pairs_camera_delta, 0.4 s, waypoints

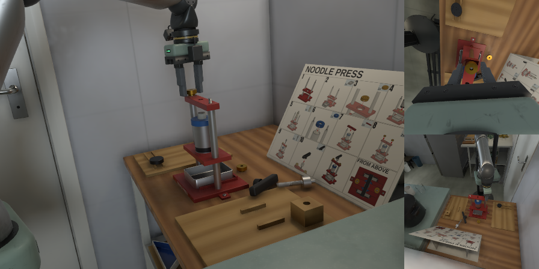R -28 -118 910, 10 95 29, 78 -25 58, 42. Base. Camera 395, -10 -95 -29

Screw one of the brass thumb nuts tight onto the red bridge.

position x=+0 y=+0 z=+0 rotation rx=-3.5 ry=-35.1 rz=-10.7 grip=-40 | base forward=+0 left=+0 turn_left=+0.0
